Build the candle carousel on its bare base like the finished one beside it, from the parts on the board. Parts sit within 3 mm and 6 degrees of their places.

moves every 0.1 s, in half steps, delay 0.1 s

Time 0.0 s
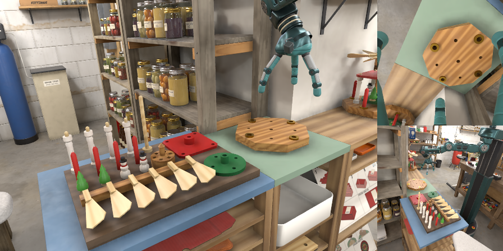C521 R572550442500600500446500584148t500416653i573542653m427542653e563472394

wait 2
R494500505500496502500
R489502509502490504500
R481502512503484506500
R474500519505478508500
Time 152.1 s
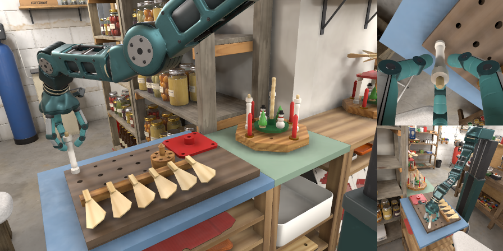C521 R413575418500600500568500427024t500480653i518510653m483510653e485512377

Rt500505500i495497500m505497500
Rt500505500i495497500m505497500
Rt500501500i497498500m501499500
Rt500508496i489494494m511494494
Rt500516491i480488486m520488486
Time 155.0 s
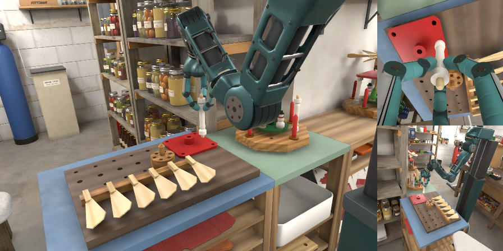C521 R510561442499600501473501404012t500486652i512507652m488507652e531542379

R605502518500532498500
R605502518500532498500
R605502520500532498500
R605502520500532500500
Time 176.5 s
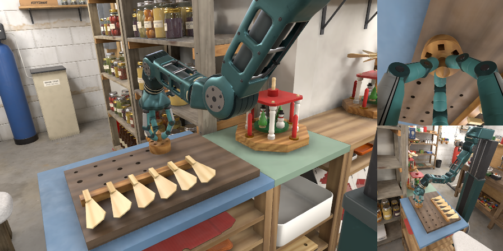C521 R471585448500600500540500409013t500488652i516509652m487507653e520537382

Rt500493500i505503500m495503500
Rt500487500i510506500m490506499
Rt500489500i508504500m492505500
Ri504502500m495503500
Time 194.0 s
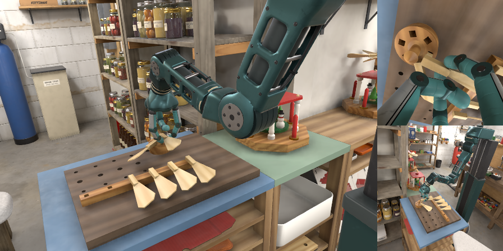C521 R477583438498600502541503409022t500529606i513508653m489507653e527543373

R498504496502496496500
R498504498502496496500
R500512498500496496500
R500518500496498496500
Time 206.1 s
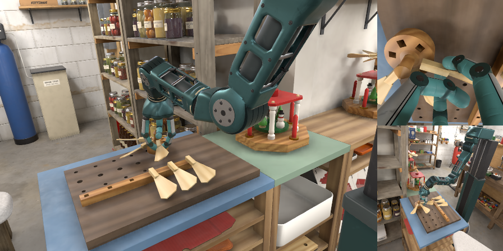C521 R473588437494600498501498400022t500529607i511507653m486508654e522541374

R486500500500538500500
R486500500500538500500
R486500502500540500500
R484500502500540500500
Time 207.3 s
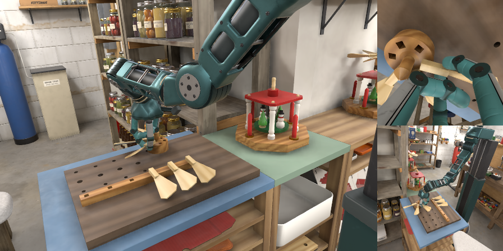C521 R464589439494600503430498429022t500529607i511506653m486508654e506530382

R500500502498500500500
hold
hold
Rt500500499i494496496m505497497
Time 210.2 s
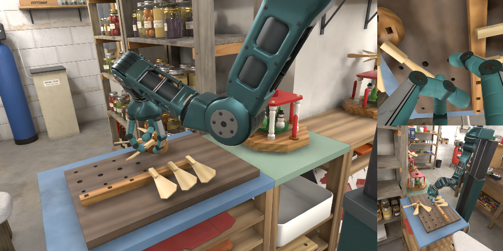C521 R469582420497600506483505402035t500529607i521512653m479512653e521544365

R508502461504464498500
R508502461504464500500
R510504463504464500500
R510506463504464500500
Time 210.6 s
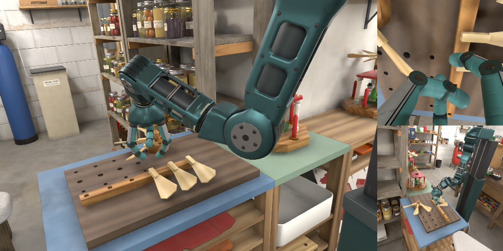C521 R471582412497600508510509401035t500529607i521512653m479512653e528547358

R508504463504466500500
R508504465504468500500
R506504467504468500500
R507508471504472502500
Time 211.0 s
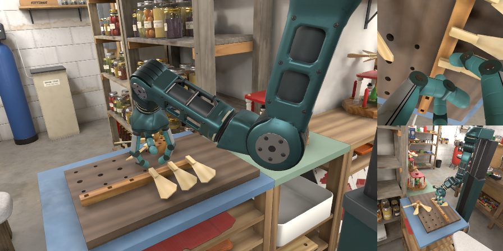C521 R473583404495599511535512407035t500529607i521512653m479512653e537550353

R505516477502478502500
R504526483500486500500
R501534492500494500500
R500536498
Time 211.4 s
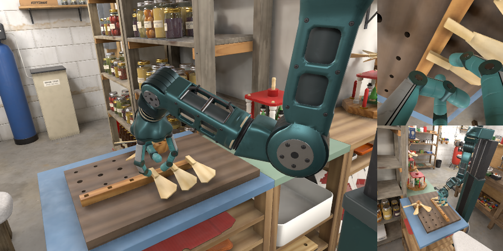C521 R474586399493599512550514415035t500529607i521512653m479512653e543551349

R500524500
hold
hold
hold
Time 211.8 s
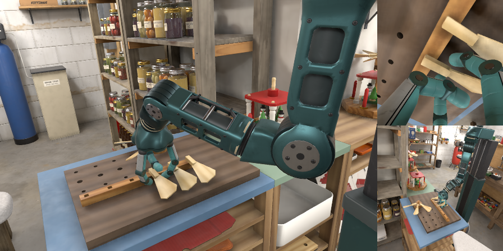C521 R474591399493599512551514415035t500529607i521512653m479512653e545551348

Ri491495499m509495499
hold
Ri491495499m510494499
Ri490494497m511494497
Ri489494497m511493496
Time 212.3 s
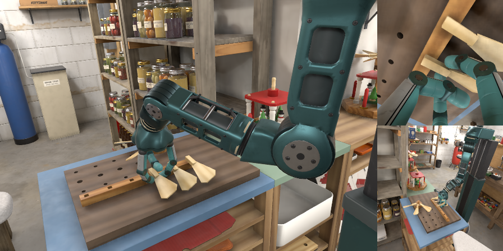C521 R474591399493599512551514415025t500529607i514508653m486508653e545551348

Ri489493496m511494495
hold
hold
Rm509495496
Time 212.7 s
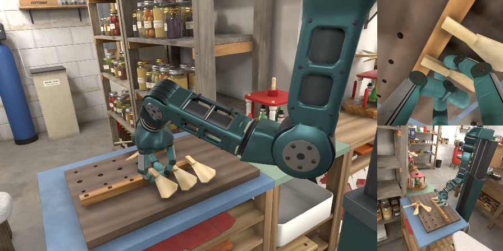C521 R474591399493599512551514415022t500529607i513508654m488507653e545551348

hold
hold
R500482500
R500466502
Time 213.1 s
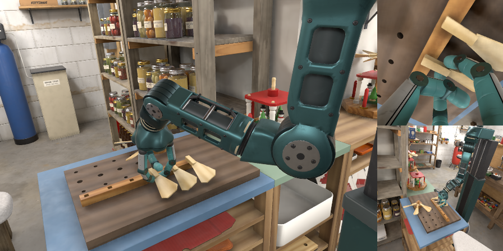C521 R474591399493599512551514415022t500529607i513508654m488507653e545551348

R501462510
R501468524498500498500
R502478550496502498500
R502486574494504499500
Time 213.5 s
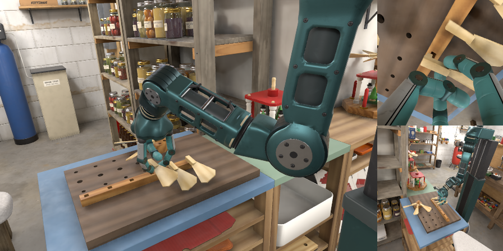C521 R474584401493599511551513415022t500529607i513507654m488507654e542550350

R504490592494506497500
R503490600494506497500
R503490602494506497500
R505490600494506497500
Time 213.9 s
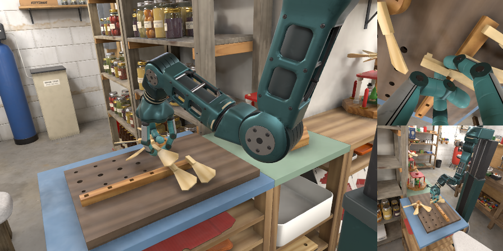C521 R474582419495600506548508412022t500529607i513507654m488507654e533548360

R506494586494504499500
R503498566496502498500
R503508540
R500516518500502500500
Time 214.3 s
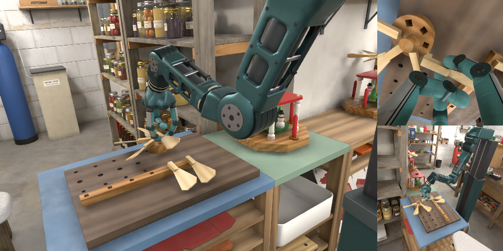C521 R475580438497600501545502411022t500529607i513507654m488507654e526543373

R500514504
hold
hold
hold
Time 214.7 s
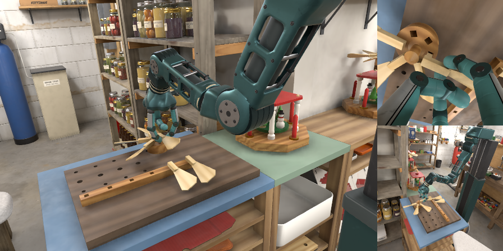C521 R475583440497600501544502410022t500529607i513507654m488507654e526542375

R498502498502502500500
R498502496504502498500
R498502496504502496500
R498504496502502496500
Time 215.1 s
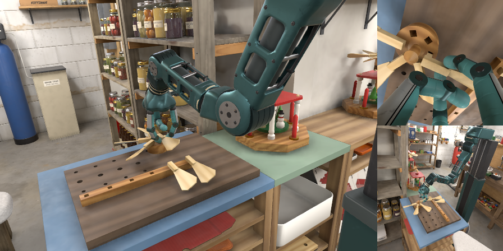C521 R475583440498600503544503410022t500529607i513507654m488507654e526543374

R498512498498502496500
R500518500496502496500
R500522500494500497500
R500522500494500497500
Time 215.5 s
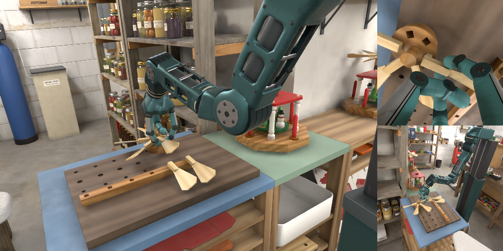C521 R475586439501600501542500409022t500529607i513507654m488507654e525542374

R500514498498506498500
R498504498500512500500
R494500497500520500500
R489500495500528500500
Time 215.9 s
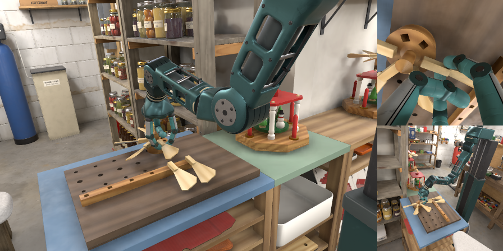C521 R475589439502600499537498407022t500529607i513507654m488507654e524542375

R487500495500534500500
R487500495500536500500
R487500495500536500500
R488500497500536500500
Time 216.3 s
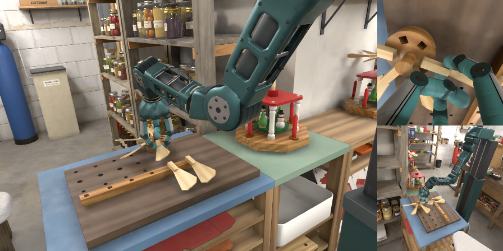C521 R472589438502600498512498401022t500529607i513507654m488507654e520540375

R488500497500536500500
R488500499500536500500
R488500501500536498500
R488500501500536498500
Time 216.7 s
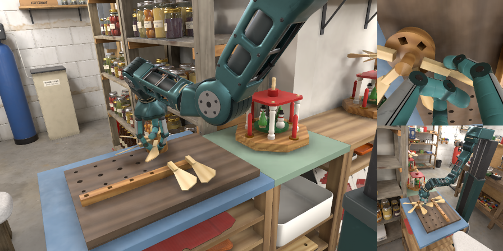C521 R469589437501600498485498401022t500529607i513507654m488507654e516538377

R488500501500536500500
R488500503500536500500
R487500506500536500500
R489500505500534500500
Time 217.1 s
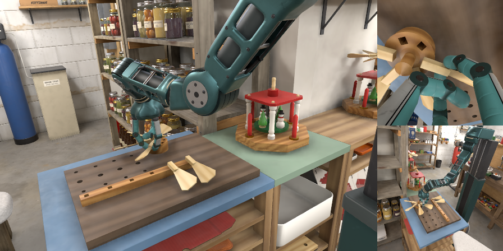C521 R467589438501600498459499409022t500529607i513507654m488507654e510533380

R489500505500534500500
R491500505500532500500
R494500505498524500500
R496500502498516500500
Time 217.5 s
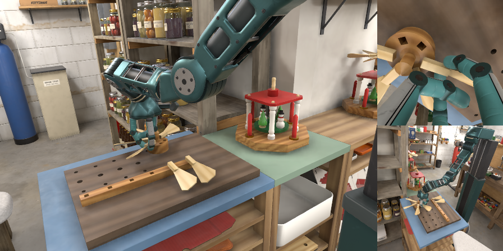C521 R464589439500600498439499421022t500529607i513507654m488507654e505528384

R498500502
hold
hold
hold
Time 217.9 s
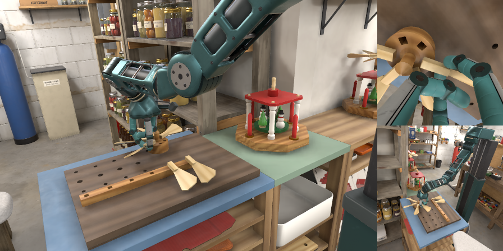C521 R464589439500600497435498424022t500529607i513507654m488507654e503526385

Ri507504500m492504500
Ri507504499m493504499
Ri507504499m493504499
Ri507504500m493504500
Rt500500499i503502500m497502500
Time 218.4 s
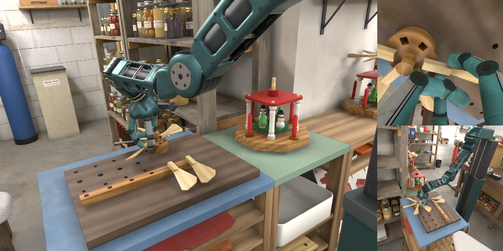C521 R464589440500600497435498424032t500529607i519511653m481511653e503526385

Ri501501500m499501500
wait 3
Rt500500501
hold
hold
R500480500
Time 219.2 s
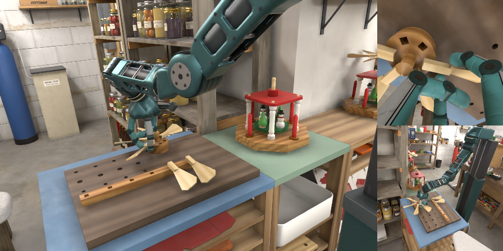C521 R464589439500600497435498424035t500529607i521512653m479512653e503526385

R502464498
R505466493502494500500
R508478485502486498500
R514488478502478498500
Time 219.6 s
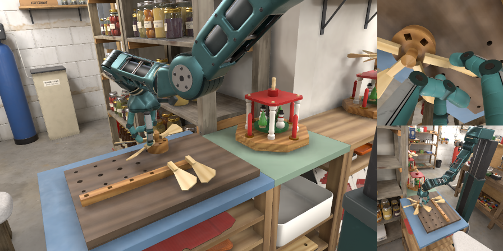C521 R464583439500600498436498423035t500529607i521512653m479512653e504527384

R517496474502472498500
R517500472504470498500
R517500472504470500500
R519502472504470500500
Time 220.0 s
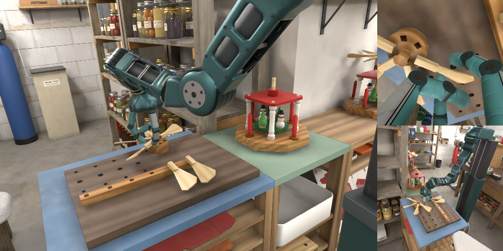C521 R468581434502600500452501412035t500529607i521512653m479512653e509534378

R519502472504468498500
R519502470504468498500
R520502467504466500500
R522504465504464500500
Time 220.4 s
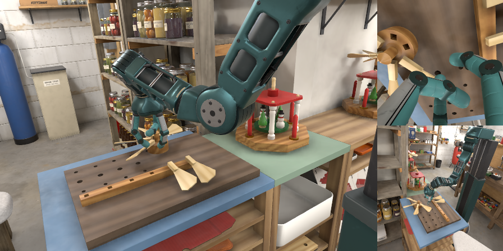C521 R472582428502600504474504404035t500529607i521512653m479512653e517541370

R522504465504464500500
R522502463504464502500
R522502465504462502500
R524504465504462502500
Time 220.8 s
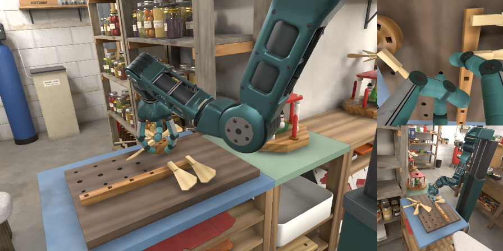C521 R476582420501600508500508400035t500529607i521512653m479512653e527546362

R524504465504464502500
R522504465504464502500
R520504467504466502500
R521504469502468502500
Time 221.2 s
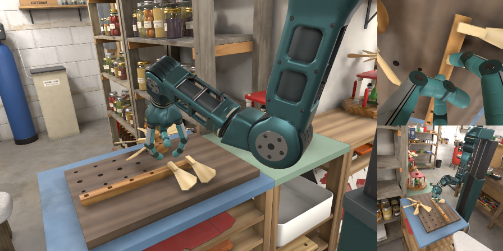C521 R481583413497599511528511405035t500529607i521512653m479512653e539550354

R519506472502470502500
R514516478502476502500
R510526485502484502500
R505534493500492500500
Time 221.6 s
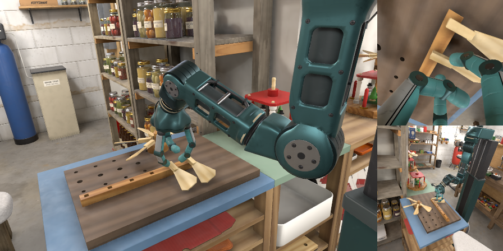C521 R485585407494599512548514413035t500529607i521512653m479512653e548551347

R502536498
R500524500
hold
R500500500
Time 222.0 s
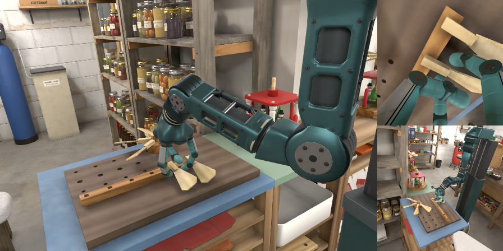C521 R486591406493599512551514415035t500529607i521512653m479512653e550551345

hold
Ri491495500m509495500
Ri491495499m509495499
Ri490494498m510494498
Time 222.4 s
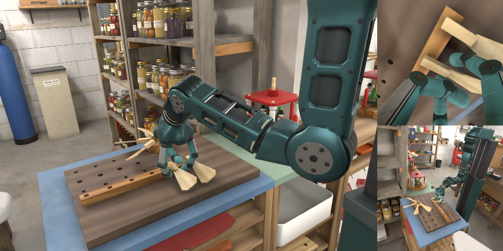C521 R486591406493599512551514415034t500529607i520511653m480511653e550551345

Ri489493496m511493496
Ri488493496m511493496
Rm511494496
Ri489493495
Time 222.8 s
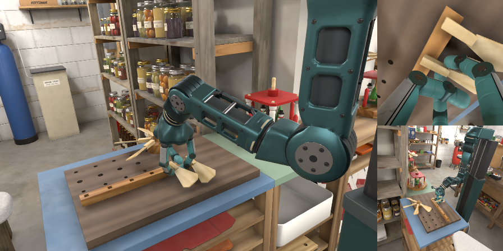C521 R486591406493599512551514415023t500529607i514508653m488507653e550551345

hold
Rm509495496
hold
hold
R498484500
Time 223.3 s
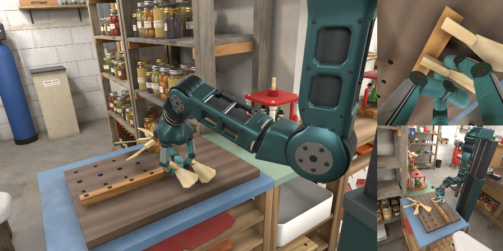C521 R486591406493599512551514415022t500529607i513508654m488507654e550551345

R498468502
R497462506
R496466517498500500500
R490476537496502498500
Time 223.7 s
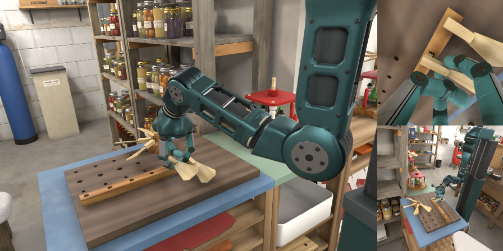C521 R485586406493599512551514415022t500529607i513508654m488507654e549551347

R482486558496504498500
R477490577494506497500
R474490588492506497500
R472490592492506497500
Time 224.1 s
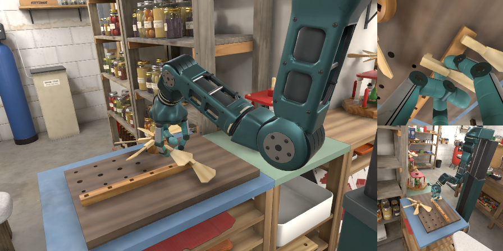C521 R482582418495600508549510413022t500529607i513508654m488507654e539550356

R473490586494506497500
R480492569496506496500
R486498552496504498500
R491508529498502500500
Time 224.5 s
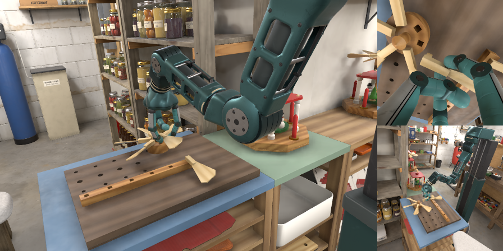C521 R477580436498600503545504411022t500529607i513508654m488507654e527544371

R495516513
R498514502
hold
hold
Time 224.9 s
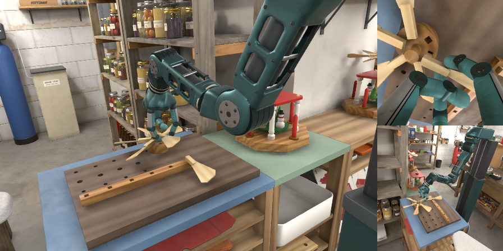C521 R475583440498600502544502410022t500529607i513508654m488507654e526543374

hold
R498502498504500498500
R498502498506500495500
R498504496507500493500
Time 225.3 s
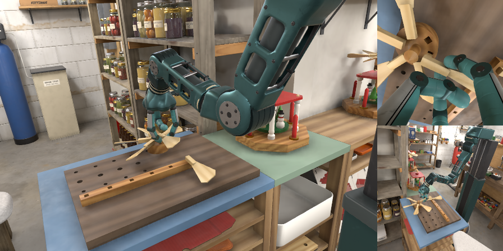C521 R475583440498600503544503410022t500529607i513508654m488507654e526543374

R500504496505502493500
R500512498501500494500
R500518500498500496500
R500522500494500497500
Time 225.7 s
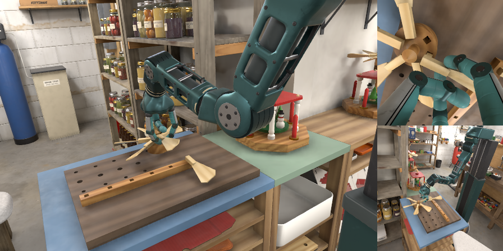C521 R475584439503600506544504410022t500529607i513508654m488507654e525543373

R500522500494502497500
R500514500496506498500
R498504498500512500500
R493500495500520500500
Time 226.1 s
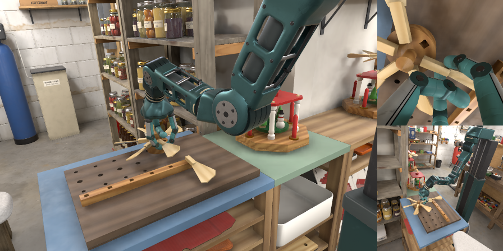C521 R475589439505600502542500409022t500529607i513508654m488507654e524542374

R489500495500528500500
R487500495500534500500
R487500495500536500500
R488500497500536500500
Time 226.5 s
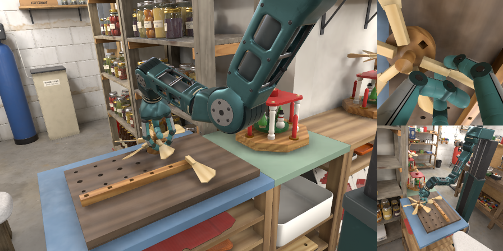C521 R473589438505600501524500403022t500529607i513508654m488507654e521541374

R486498500500536500500
R488500499500536500500
R488500499500536500500
R488500499500536498500
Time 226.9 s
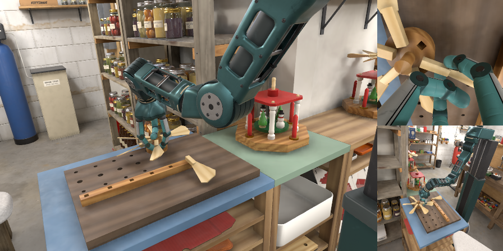C521 R470589437505600500497500400022t500529607i513507654m488507654e516538376

R486498502500536498500
R486500502500536500500
R488500503500536500500
R489500505498536500500
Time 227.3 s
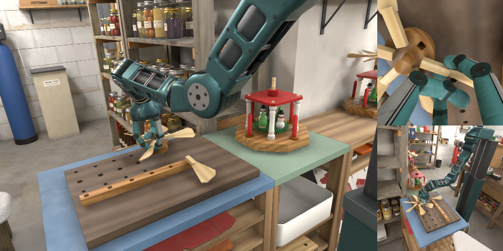C521 R467589438505600499470500405022t500529607i513507654m488507654e510534379

R489498505500536500500
R489500505500534500500
R491500505500530500500
R492498505500524500500
